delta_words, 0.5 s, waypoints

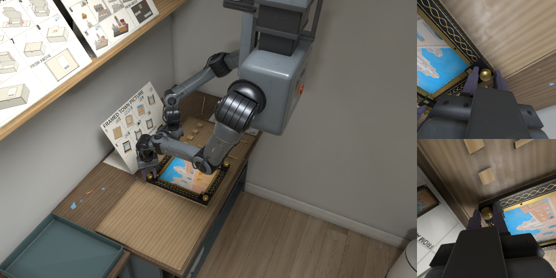R -155 1312 1381, 0 100 1, 79 1 -61, 29. L -258 1312 1164, 0 100 0, -96 0 -29, 36. Base. Camera 1370, 1 68 74, 100 -2 0

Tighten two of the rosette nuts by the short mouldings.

R right 0 cw 12 close 29 L right 0 cw 12 close 36 B500500500
